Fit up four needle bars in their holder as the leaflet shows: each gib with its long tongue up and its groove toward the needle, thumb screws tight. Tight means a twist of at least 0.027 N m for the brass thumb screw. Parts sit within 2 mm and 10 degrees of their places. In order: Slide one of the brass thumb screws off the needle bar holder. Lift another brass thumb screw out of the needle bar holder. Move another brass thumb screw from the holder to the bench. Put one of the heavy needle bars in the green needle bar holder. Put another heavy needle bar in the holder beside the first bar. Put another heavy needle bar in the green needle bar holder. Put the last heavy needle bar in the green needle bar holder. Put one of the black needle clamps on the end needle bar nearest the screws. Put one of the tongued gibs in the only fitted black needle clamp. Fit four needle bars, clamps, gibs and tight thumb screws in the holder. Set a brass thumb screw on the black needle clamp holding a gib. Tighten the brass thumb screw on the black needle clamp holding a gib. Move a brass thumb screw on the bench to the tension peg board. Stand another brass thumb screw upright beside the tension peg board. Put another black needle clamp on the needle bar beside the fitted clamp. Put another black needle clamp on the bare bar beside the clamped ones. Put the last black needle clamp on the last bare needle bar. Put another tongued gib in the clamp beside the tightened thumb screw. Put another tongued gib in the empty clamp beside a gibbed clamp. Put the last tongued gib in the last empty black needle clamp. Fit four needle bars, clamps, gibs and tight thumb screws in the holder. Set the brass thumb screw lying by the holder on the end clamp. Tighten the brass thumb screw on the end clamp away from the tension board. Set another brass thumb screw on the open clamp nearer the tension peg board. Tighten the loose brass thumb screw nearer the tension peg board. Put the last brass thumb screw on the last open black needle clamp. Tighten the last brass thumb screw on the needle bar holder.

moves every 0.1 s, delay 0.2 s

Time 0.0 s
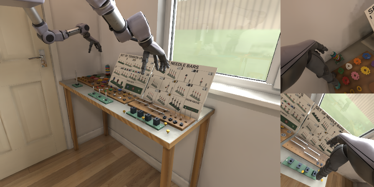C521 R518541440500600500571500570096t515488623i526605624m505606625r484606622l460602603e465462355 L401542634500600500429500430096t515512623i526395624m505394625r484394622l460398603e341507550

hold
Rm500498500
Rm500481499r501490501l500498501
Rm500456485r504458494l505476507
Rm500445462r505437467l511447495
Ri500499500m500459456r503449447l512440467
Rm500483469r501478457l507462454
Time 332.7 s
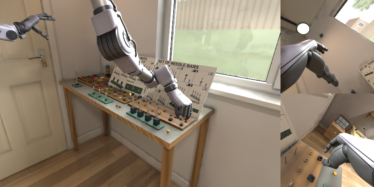C521 R555594421502600499571498430011t515527625i522565626m505543574r489540566l473538559e484509387 L371496507548537579468592476096t515512623i526395624m505394625r484394622l460398603e310479393

R500501500
hold
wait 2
R500502500
R500505500
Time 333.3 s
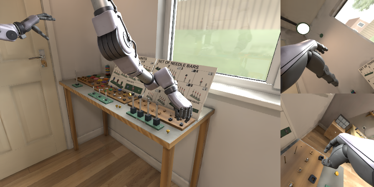C521 R555596421503600499571497429011t515527625i522565626m505543574r489540566l473538559e484509389 L371496506549537579468592476096t515512623i526395624m505394625r484394622l460398603e310479393

R500508501
R500510501
R500509500
R500507500
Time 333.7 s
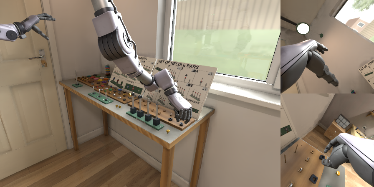C521 R555598421502600499571497429011t515527625i522565626m505543574r489540566l473538559e483509391 L371496506549537579468592476096t515512623i526395624m505394625r484394622l460398603e310479393

R500505500
R500503500
hold
hold
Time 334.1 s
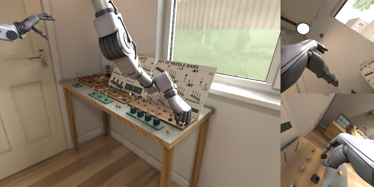C521 R555601421502600498571497429011t514528625i522565626m505543574r489540566l473538559e484510394 L371496506548537579468592476096t515512623i526395624m505394625r484394622l460398603e310479393

Rt501505500i500496500
Rt501506500i500495500
Rt501507500i500495500
Rt501506499i500496499
Rt501510497i499492497m500500498r500500498l500500498
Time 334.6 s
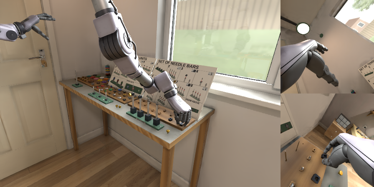C521 R555601421502600499571497429006t514530625i522561626m505543574r489540566l473538559e484510394 L371496507548537579468592476096t515512623i526395624m505394625r484394622l460398603e310479393

Rt500502499i500499500m500500501r500501500l500500501
Rt501504499i500498499m500500501l500500501
Rt501507498i499493498m500500499r500500499l500500499
Rt501511497i499489496m500500497r500500497
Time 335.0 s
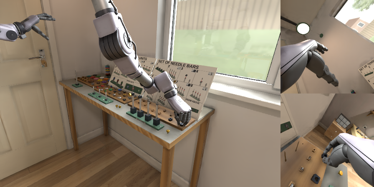C521 R555601421502600499571497429002t515534624i522559626m505543574r489540565l473538559e484510394 L371496506549537579468592476096t515512623i526395624m505394625r484394622l460398603e310479393

Rm500500497l500500497
Rt502510497m500500497r500500497l500500498
Ri499492497m500500497r500500497l500500498
R500498500t503508498m500500497l500500498
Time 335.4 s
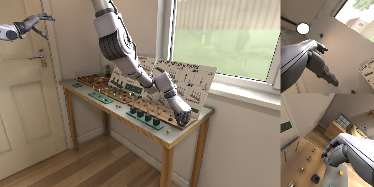C521 R555601421502600499571497429001t514535624i521558625m505543571r489541563l473538557e484510394 L371496506549537579468592476096t515512623i526395624m505394625r484394622l460398603e310479393

R500493500500499501500m500500497r500500497l500500498
R501488501500496502500t502507498i499493497m500500497l500501498
R502484502501491504500i499493498m500500497r500501497l500501498
R503480504502484506500l500501498
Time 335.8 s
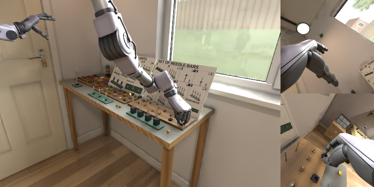C521 R555599421502600499572498430001t514535624i521558625m505543567r489541559l473538554e484510393 L371496507549537579468592476096t515512623i526395624m505394625r484394622l460398603e310479393

R504476505502476509500t502508498m500501498
R504474506501468511500t502507498r500501499l500501499
R503474507500463512500t502506499i499494498m500501499
R500476505499461512500t502505499r500501500
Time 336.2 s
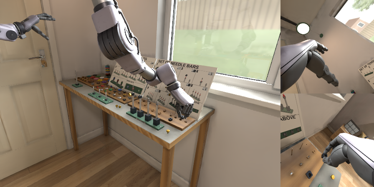C521 R556591423492600500587507452001t514535624i521558625m505544564r488542557l473539552e486507382 L371496506549537579468592476096t515512623i526395624m505394625r484394622l460398603e310479393

R496477503498462511500t502504499i500495498m500500501r500500501l500500501
R494479501498462510500i500496499m500500502r500499502
R492480499497461509500t501503499i500497499m500499503r500499503l500499502
R490481498497460509500t501504499m500499503l500499502
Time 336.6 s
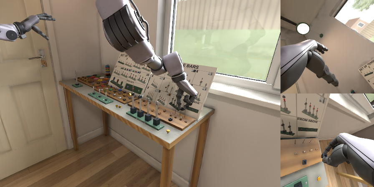C521 R554581424479597489598522504002t515534625i521558625m505544564r488542557l472539552e493499368 L371496506549537579468592476096t515512623i526395624m505394625r484394622l460398603e309479393

R487483497497460508500r500500502
R486485496497461508500i500496498m500500502
R483486495497460508500i500495498
R482487495498460507500t501505498m500501500
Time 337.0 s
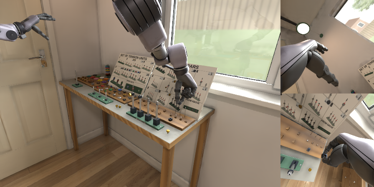C521 R550573423479594472577533554002t515534624i521559625m505543567r488542560l473539554e502488359 L371496506549537579468592476096t515512623i526395624m505394625r484394622l460398603e309479393

R479489495500460507500t501508498i499492498m500501498r500500499l500500499
R476491496502460508500t501510497i499491497m500500497r500501497l500501498
R473492499504461508500t501511497i499489496m500500497
R470493502507461508500t502510497i499491496m500500497r500501497l500501498
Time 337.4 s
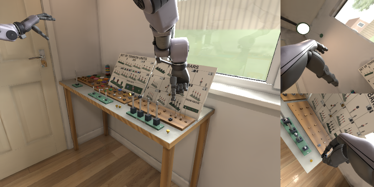C521 R542568421490592461532540586002t515534624i521558625m505544567r488542560l473539554e510476353 L371496506549537579468592476096t515512623i526395624m505394625r484394622l460398603e310479393

R467495506511464508500t502508498i499492497
R464496512515466507500m500501498
R465499518518471506500l500501499
R467502522520477506500
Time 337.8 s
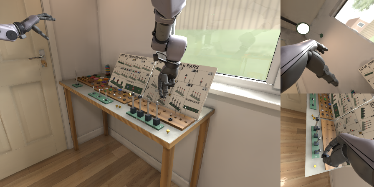C521 R529565423500595470478529593001t514535624i521558625m505544564r488543556l472540552e516466352 L371496506549537579468592476096t515512623i526395624m505394625r484394622l460398603e310479393

R475506521517486505500
R483510518514493504500
R490511514509498503500t503508498
R496508508505500502500i500493498
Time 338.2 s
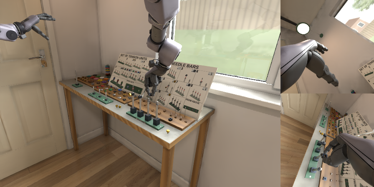C521 R517567433500600495450504587002t514535624i521558625m505545563r488543556l472541551e512470351 L371496506548537579468592476096t515512623i526395624m505394625r484394622l460398603e310479393

R499506503
Rt502507498
Rt501506498m500500501
Ri499494498r500500501l500499501
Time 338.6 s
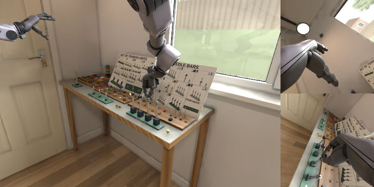C521 R515570436498600502450497586002t515535624i521559625m505545563r488543556l472541551e507477352 L371496506548537579468592476096t515512623i526395624m505394625r484394622l460398603e310479393

Rt501505499m500499502
Rr500499501l500499502
Rt502506499r500499501
R500500499500501501500m500500501
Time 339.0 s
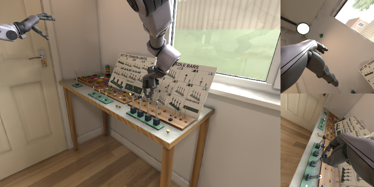C521 R515570436498600502450497586002t515534624i521558625m505545564r488543557l472540552e507477352 L371496506549537579468592476096t515512623i526395624m505394625r484394622l460398603e310479393

R501501498501502502500t502505498i500495498r500500501
R502502498t501504499i500496499m500500501
R501502499m500500502r500500502l500499501
Rt501506498i500494498
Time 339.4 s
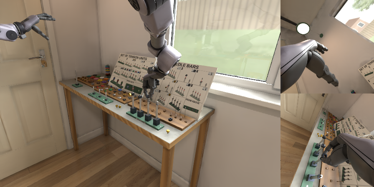C521 R515570435496600503451496587002t515534624i521558625m505544565r488542558l472539553e508477352 L371496506549537579468592476096t515512623i526395624m505394625r484394622l460398603e310479393

Rm500500501r500499500
Rt501506499m500500499r500500499
Rt501507499
Rt501509498i499492497l500501499
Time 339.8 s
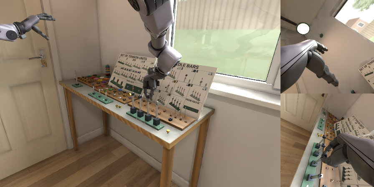C521 R515571435496600503451495587002t515534624i521558625m505544567r488542559l473539554e508477352 L371496506549537579468592476096t515512623i526395624m505394625r484394622l460398603e310479393

R500501500t501508498i499493498m500500499r500500499
R500502500t502506498i500494498
R500503500t502505499i500496499
R500503500t502503499m500500502r500500502l500499501
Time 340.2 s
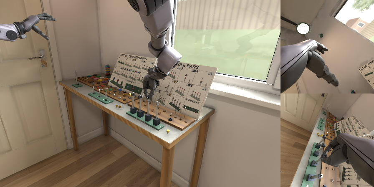C521 R515571435496600503451495587002t514534625i521558625m505544566r488542558l472539553e508477352 L371496506549537579468592476096t515512623i526395624m505394625r484394622l460398603e310479393

Rt501503499i500497499r500499503l500499502
Ri500498499m500499503r500499503
Rm500499503r500499503l500500502
Ri500496499
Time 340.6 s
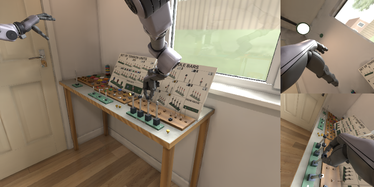C521 R515572435496600503451496587003t515534625i521558625m505544567r488541560l473539554e507478352 L371496506548537579468592476096t515512623i526395624m505394625r484394622l460398603e310479393

Rt501506499i500493498m500500501r500501500
R500501500t501508498i499492497m500501498r500501498l500500499
R500502500m500500497r500500497l500500498
R500504500t501507498i500494498m500500497r500500497
R500505500t502506499i500495499m500500498
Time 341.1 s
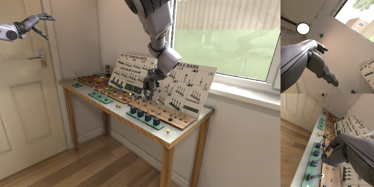C521 R515572435496600503451495587002t515534625i521558625m505544569r488541561l473539556e507478352 L371496506549537579468592476096t515512623i526395624m505394625r484394622l460398603e310479393

R500505500r500501500
R500504500t501505499
R500503500t501504499i500496499m500500501r500500501
Rt501503499i500497499m500500502r500499501l500500501
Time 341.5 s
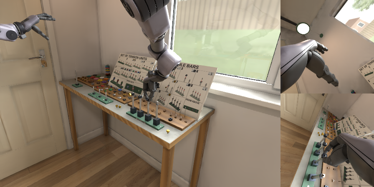C521 R515574435496600503451495587002t515534625i521559626m505544566r488541559l473539554e505480353 L371496506548537579468592476096t515512623i526395624m505394625r484394622l460398603e310479393

Rt501502499m500500503r500499502l500500502
Ri500498499m500500503r500499503
Rm500500503l500499502
Rt500501500i500499500m500500501r500500501l500500501
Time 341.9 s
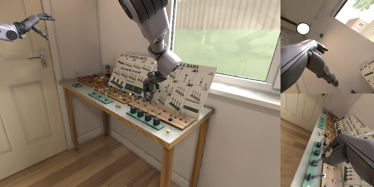C521 R515575435496600503451495587002t515534625i521559626m505544568r488541560l473539555e504481353 L371496506548537579468592476096t515512623i526395624m505394625r484394622l460398603e310479393

Rt500500501i500499500m500500498r500500498l500500499
Rt500499500i500501500
hold
Rt500499500
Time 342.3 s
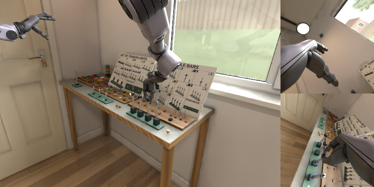C521 R515575435496600503451495587004t515533625i521559626m505544569r489541561l473538556e504481353 L371496506549537579468592476096t515512623i526395624m505394625r484394622l460398603e310479393

Rt500498500i500501500
Rt500495500i500505500
Rm500500503r500500503l500500502
Rm500500505r500500504l500499503
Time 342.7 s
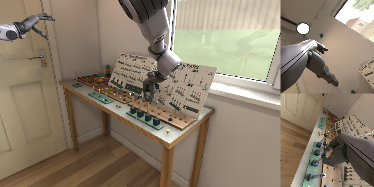C521 R515575435496600503451495587006t515531625i522561626m505544568r489540560l473538555e504481353 L371496506549537579468592476096t515512623i526395624m505394625r484394622l460398603e310479393

Rm500500505r500500504l500499503
Rr500500503l500500502
Rm500500502l500500502
hold
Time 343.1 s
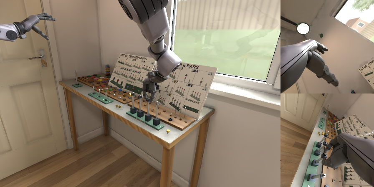C521 R515575435496600503451495587012t515528625i522565626m505544573r489540565l473538558e504481353 L371496506549537579468592476096t515512623i526395624m505394625r484394622l460398603e310479393

hold
R500499500
R500497500
R502495501
R505493502500501500500
R513494507501502499500
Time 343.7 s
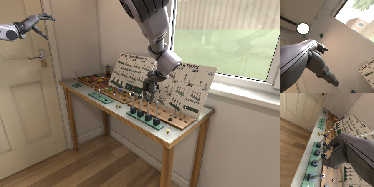C521 R515574435496600503451495587012t515527625i522565626m505544574r489540566l473537560e505480353 L371496506549537579468592476096t515512623i526395624m505394625r484394622l460398603e310479393

R524498512502504498500
R537505518502507497500
R548512521502509496500
R552520518502510497500
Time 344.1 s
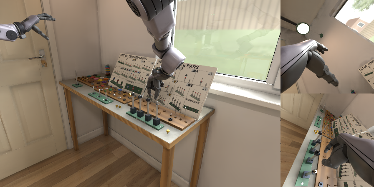C521 R523572439498600505455495589012t515527625i522565626m505544574r489540566l473537560e508479355 L371496506549537579468592476096t515512623i526395624m505394625r484394622l460398603e310479393

R551526510501509498500
R538531497499507500500
R521533485498504501500
R506532477497501502500
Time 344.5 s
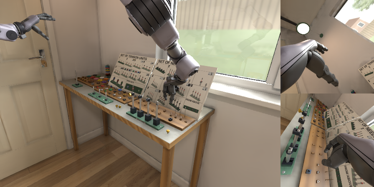C521 R544581444502600507467494594012t515527625i522565626m505544574r489540566l473537560e509488368 L371496506548537579468592476096t515512623i526395624m505394625r484394622l460398603e310479393

R494526477497498502500
R491519482498497501500
R493512489
R498506495499499500500
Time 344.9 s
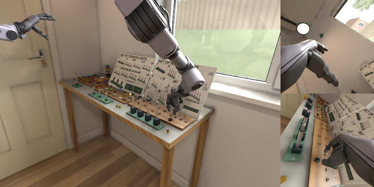C521 R545594436498600503467496594012t515527625i522565626m505544574r489540566l473537560e508493376 L371496506548537579468592476096t515512623i526395624m505394625r484394622l460398603e310479393

R499503500
hold
R500500500
hold
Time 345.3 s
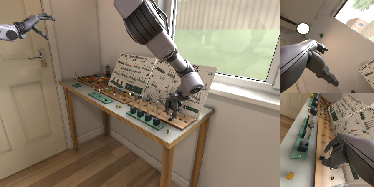C521 R544596434498600502466497594012t515527625i522565626m505544574r489540566l473537560e506494377 L371496506548537579468592476096t515512623i526395624m505394625r484394622l460398603e310479393

hold
hold
R500502500
R500505500
R500508500
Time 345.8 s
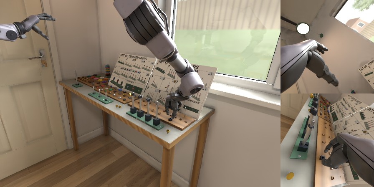C521 R544596434498600502466497594012t515527625i522565626m505544574r489540566l473537560e506494377 L371496506549537579468592476096t515512623i526395624m505394625r484394622l460398603e310479393

R500509500
R500508500
R500507500
R500506500
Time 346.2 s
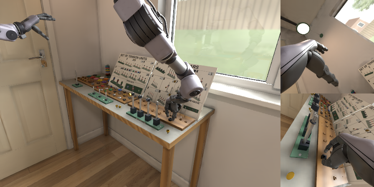C521 R544599434498600502466497594012t515527625i522565626m505544574r489540566l473537560e506496380 L371496506548537579468592476096t515512623i526395624m505394625r484394622l460398603e310479393

R500504500
hold
hold
hold
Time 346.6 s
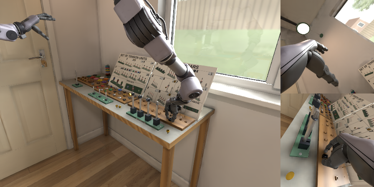C521 R544601434498600502466497594011t515528625i522565626m505544574r489540566l473537560e506497383 L371496506548537579468592476096t515512623i526395624m505394625r484394622l460398603e310479393

Rt500504500i499496500
Rt500506500i499495500
Ri499494500
Rt501505499i500496499
Rt501509497i499492497m500500498r500500498l500500498
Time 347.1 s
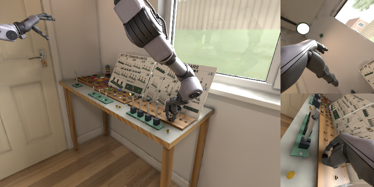C521 R544601433498600502466498594007t515530625i522561626m505544574r489540566l473537560e506497383 L371497506549537579468592476096t515512623i526395624m505394625r484394622l460398603e310479393

Rt501510497i499492497m500500497r500500497
Rt501511497i499491497m500500497l500500497
Ri499490496m500500497r500500497
Rt502511497m500500497r500500497l500500498
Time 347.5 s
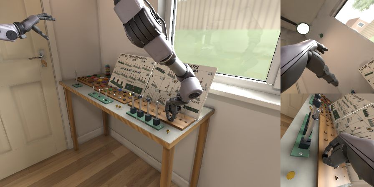C521 R544601434498600502466498594002t514534624i521558625m505544572r489540563l473538558e506497383 L371496506549537579468592476096t515512623i526395624m505394625r484394622l460398603e310479393

Rm500500497l500500498
Ri499490497m500500497r500501497l500500498
R500499500
R500497500m500500497r500501497l500501498
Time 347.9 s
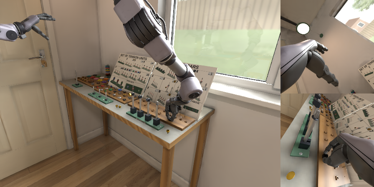C521 R544601434498600502466497594001t514534624i521558625m505544568r489540560l473538555e506497383 L371496506549537579468592476096t515512623i526395624m505394625r484394622l460398603e310479393

R499494501499500501500t502509498i499491497m500500497l500501498
R497489501498501502500t502507498i499493497m500500497r500501498l500501498
R494485502495503504500t502506499i499494498m500501498
R490482503490505507500t502505499i499496499m500501500r500501500l500501499
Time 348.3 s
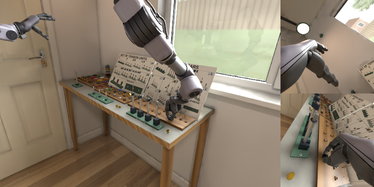C521 R543600434497600501466498594001t514535624i521558625m505544565r488542557l473538553e506496382 L371496506549537579468592476096t515512623i526395624m505394625r484394622l460398603e310479393

R486481505485509509500t502504499m500500502r500500502l500501500
R484481505481513510500i500496499m500500503r500499503l500500501
R483482505477518510500t502502499i500497499m500499503r500499503l500499502
R486483505476523508500t501502500i500498499m500500503r500499503l500499503
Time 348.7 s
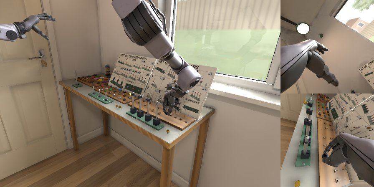C521 R538592435486598486475511596002t515534624i521559626m505544565r488542557l472539552e505495376 L371496506549537579468592476096t515512623i526395624m505394625r484394622l460398603e310479393

R489484505476527504500t501501500m500500503r500499503l500499503
R492485504476530501500t500503499i500497499m500500503
R494486505477533497500
R496488506480534494500t500504499i500496499
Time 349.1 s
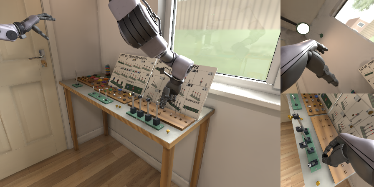C521 R532584435468587462505542591003t515533625i521559625m505544569r489541561l473538555e502497376 L371496506548537579468592476096t515512623i526395624m505394625r484394622l460398603e310479393

R497489505482536492500t501506499i500494498m500500499
R498490505485536491500t501507498i499493497m500500498r500501498l500501499
R499490504487536489500i499493498m500500497l500501498
R499490502488537487500t501506498i499495498r500501498
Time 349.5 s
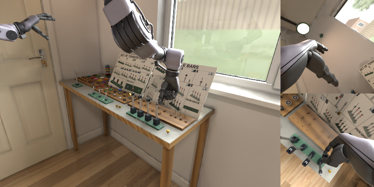C521 R530579437454579459550561562002t515534624i521558625m505544569r489541562l473538556e497500378 L371496506548537579468592476096t515512623i526395624m505394625r484394622l460398603e310479393

R499491501490537486500i499494498m500500498
R499491499492537485500r500500499l500500499
R499491497494536484500t501507499i499493498r500500499
R499490495495537482500t502508498i500492497m500501498r500500498l500501499
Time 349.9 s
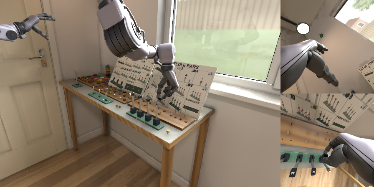C521 R530575439450582473582555516002t514534624i521558625m505544567r488542560l473539554e491504380 L371496506548537579468592476096t515512623i526395624m505394625r484394622l460398603e310479393

R498490493496536481500r500501498l500501499
R498489491497537480500t502506498i500494498
R496489488498536480500
R495489486499534480500t502505499i500495499m500499501r500499501
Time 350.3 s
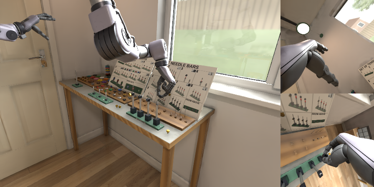C521 R530571437464593491589531466002t514534624i521558625m505545565r488542557l472540553e483507380 L371496506548537579468592476096t515512623i526395624m505394625r484394622l460398603e310479393

R492492482498532481500l500499501
R489496479498529482500t501506499i499493498
R488502480497523486500t501505499i500495498m500500501
R488507482497516491500t501504499i500496499r500500501
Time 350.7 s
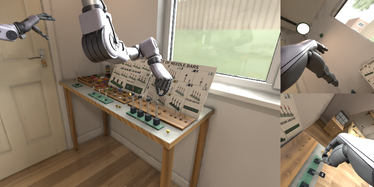C521 R529567431489599500567507427002t515534625i521558626m505544565r488542558l472539553e474510380 L371496506548537579468592476096t515512623i526395624m505394625r484394622l460398603e310479393

R492508488498510495500t501503499i500497499m500500502r500500502l500500501
R495508493i500498499m500500503r500499503l500500502
R498506497499502499500t501502499m500500503r500499503l500499503
Rm500500503r500499503
